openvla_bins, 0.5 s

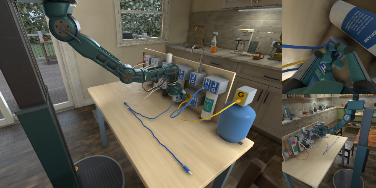R 278 20 956, 61 47 64, 61 -79 -1, 14, tips 0 29 107, 7 4 150, -8 5 150. Base. Camera 579, 0 -89 -46

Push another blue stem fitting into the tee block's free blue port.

128 128 128 128 128 128 63 128 128 128 152 142 136 104 142 135 128 128 128
